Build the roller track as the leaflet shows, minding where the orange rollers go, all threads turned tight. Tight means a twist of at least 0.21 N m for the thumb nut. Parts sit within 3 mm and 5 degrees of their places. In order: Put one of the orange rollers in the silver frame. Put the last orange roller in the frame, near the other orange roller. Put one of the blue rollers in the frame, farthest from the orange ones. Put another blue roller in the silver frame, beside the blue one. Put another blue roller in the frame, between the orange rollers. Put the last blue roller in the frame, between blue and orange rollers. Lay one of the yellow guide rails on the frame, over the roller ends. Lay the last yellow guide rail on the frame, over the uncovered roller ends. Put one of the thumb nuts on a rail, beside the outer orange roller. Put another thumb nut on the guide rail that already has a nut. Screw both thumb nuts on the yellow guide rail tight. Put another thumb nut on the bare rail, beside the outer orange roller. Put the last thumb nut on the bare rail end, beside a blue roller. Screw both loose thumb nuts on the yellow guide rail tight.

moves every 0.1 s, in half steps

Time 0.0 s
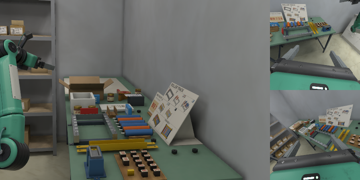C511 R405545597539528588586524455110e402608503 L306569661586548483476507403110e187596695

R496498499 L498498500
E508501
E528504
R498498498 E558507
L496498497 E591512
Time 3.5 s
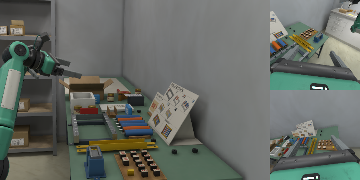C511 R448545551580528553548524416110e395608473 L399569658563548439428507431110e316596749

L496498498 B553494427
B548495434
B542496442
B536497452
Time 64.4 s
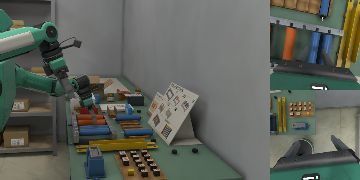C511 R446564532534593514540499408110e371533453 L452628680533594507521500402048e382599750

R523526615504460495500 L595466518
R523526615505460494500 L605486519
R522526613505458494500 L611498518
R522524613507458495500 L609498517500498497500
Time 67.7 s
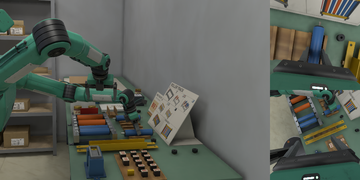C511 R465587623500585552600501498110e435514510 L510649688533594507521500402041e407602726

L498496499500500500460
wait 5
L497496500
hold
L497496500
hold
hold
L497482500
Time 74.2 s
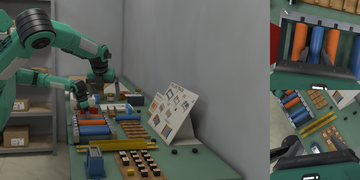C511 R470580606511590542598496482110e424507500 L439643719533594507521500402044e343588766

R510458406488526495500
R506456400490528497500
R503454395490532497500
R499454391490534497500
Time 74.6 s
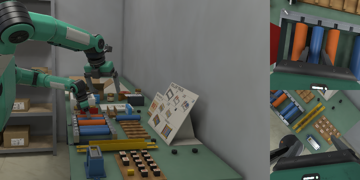C511 R472571585522592532593491463110e411503490 L439643719533594507521500402044e343589766

R493454388493534496500
R486456388494536498500e422498449
R477460388496536499500e421502451
R472462392496536499500
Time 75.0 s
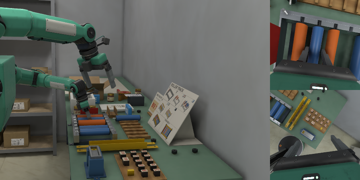C511 R469562563530593522580488442110e394503478 L439643719533594507521500402044e343589766

R468468396497536500500
R464476401499536502500
R462480407502536501500
R459486415503534503500
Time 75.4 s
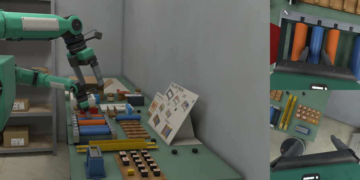C511 R463557542534593514563488423110e379510467 L439643719533594507521500402044e343589766

R457490424503532503500
R458496432505528504500
R459500441505526504500
R462502449505526504500
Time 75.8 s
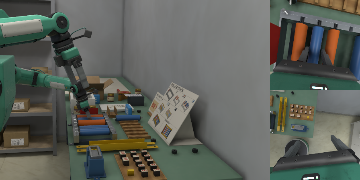C511 R454556528535593511546493412110e369521459 L439643719533594507521500402044e343589766

R464504456503522503500
R467506464503520503500
R471508470505518504500e490546481
R474508475505516504500e494546482
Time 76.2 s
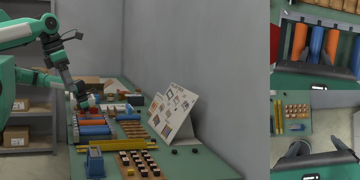C511 R448557521535593508532497405110e364531454 L439643719533594507521500402044e343589766

R477510480503512503500e496540486
R479508485502512501500e495528490
R481506489502510501500e499526492
R485504490502508501500e502522494
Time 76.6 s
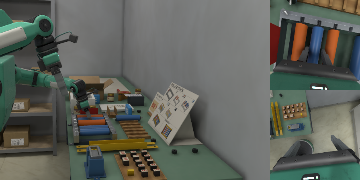C511 R444559517534594508524499403110e363539451 L439642719533594507521500402044e343589766

R488504492502506501500e504520495
R491504495e505516497
R494500498500502500500e504508498
R494500498e502500501
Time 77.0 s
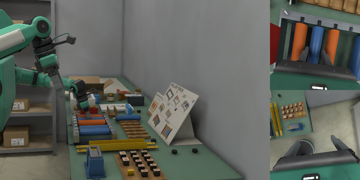C511 R443560516534594507521500402110e364542450 L440643719533594507521500402044e343589766

Re500500500
hold
hold
R501502514500496500500 L498486499
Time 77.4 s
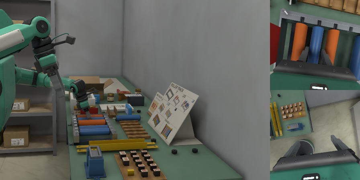C511 R442560516534594507521500402110e364542450 L439643719533594507521500402044e343589766

R505506531501490498500 L498470499
R512514560501478498500 L500444503
R518520584501470496500 L505426507500500500504
R521524602502464494500 L525422524
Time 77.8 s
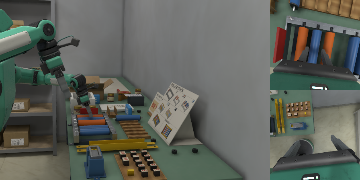C511 R445563527534593512534500406110e370537452 L440633720533594507521500402044e344586767

R521524610502460494500 L547434540
R523524615505458494500 L568458556
R524526613505460494500 L579482565
R523526612505460494500 L583496569
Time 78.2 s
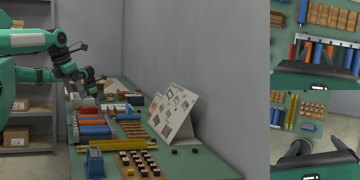C511 R450568550532592523559500419110e379520461 L453624730533594507521500402048e352586765

R522526613507460495500 L583498569
R520524612507458495500 L581498569e556504484
R521524610507458495500 L582498567
R521526610507460495500 L582498567501498498500
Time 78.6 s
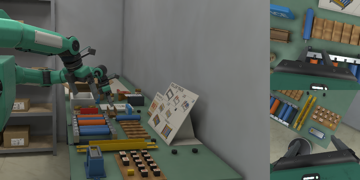C511 R455574573526590534580500439110e395508474 L471623745532594507521500402048e363588762

R520526612508460497500 L583500569
R520526612508460497500 L582502567
R520524609508460497500 L576508562
R520524609508460497500e597520575 L556530545
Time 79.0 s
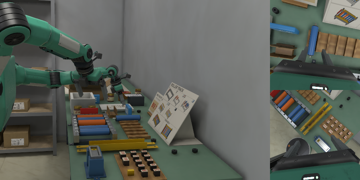C511 R460580596517588544593501464110e413505490 L488624758532594507522499402048e378588756

R518524608507460498500e597530575 L533552529
R518524602507460498500 L515552513
R516520592507464498500 L503536505
R511514570506474500500 L497516500
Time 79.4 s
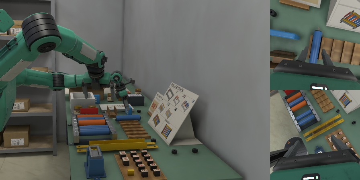C511 R464585617504586551600501491110e430511505 L493634762533594507522500402048e381591753

R505508544504484498500
R501502517
R500498503501498498500
L498496496
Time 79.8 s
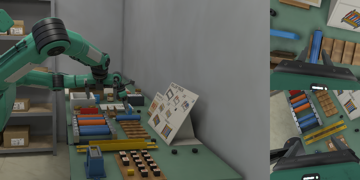C511 R465587623501585552600500498110e435513510 L492635762533594507522500402048e381591753

hold
hold
hold
R498500496
R500500494
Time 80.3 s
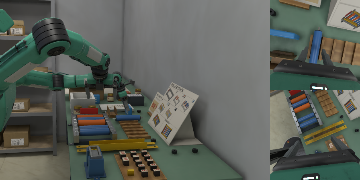C511 R465587623501585552600500498110e435514510 L493635762533594508522500402048e381591753

hold
hold
hold
L501512496
L502530494
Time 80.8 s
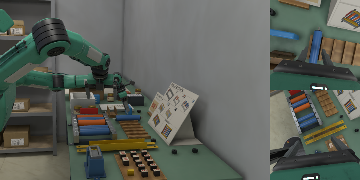C511 R465587623501585552600500498110e435514510 L493637762533594507522500402048e381591753

L502546491
L502552494
L500548497
L498538499
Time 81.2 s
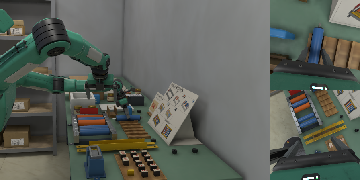C511 R465587623501585552600500498110e435514510 L493647761533594508522500402048e382595752

L498518496
L498504496
hold
L498496499500500500460
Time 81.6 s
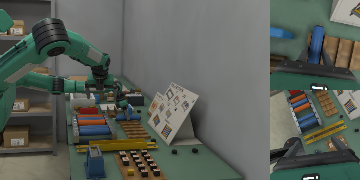C511 R465587623501585552600500498110e435514510 L493649761533594507522500402048e382596751

L498496499500500500460
L498496499500500500460
L497496497501500498490
L497496497501500498490
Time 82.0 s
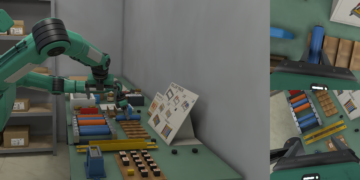C511 R465587623501585552600500498110e435514510 L493649761533594508522500402037e381596751

L498498499500500500490
hold
hold
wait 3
L497484497
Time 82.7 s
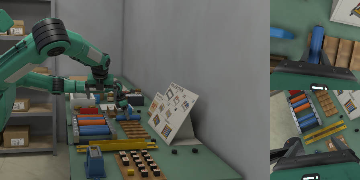C511 R465587623501585552600500498110e435514510 L493649761533594507522500402037e382596751

L497468497
L498438499
L497412495
L490396484
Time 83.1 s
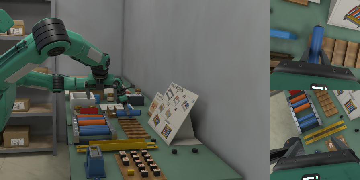C511 R465587623501585552600500498110e435514510 L493638761533594507522500402037e381592753

L478398468
L460424445
L446454425
L438480410
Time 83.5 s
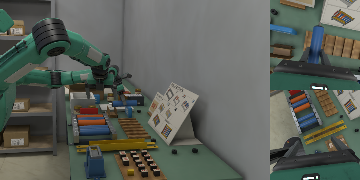C511 R465587623501585552600500498110e435514510 L486623751533594508522500402037e376588757

L433492406
L434498404
L434500404
L434500404
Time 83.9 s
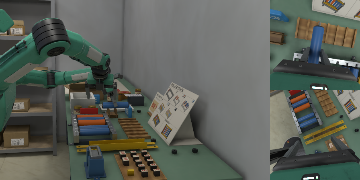C511 R465587623501585552600500498110e435514510 L473622732534594508522500402037e369589760

L433500403
L433500403
L434500404
L434500404
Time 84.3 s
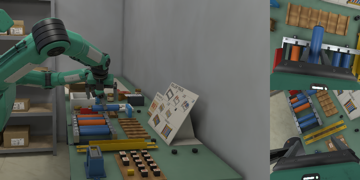C511 R465587623501585552600500498110e435514510 L460622713534594508522500402037e366590761

L436502406
L444512415500502500500
L453524428
L466544450
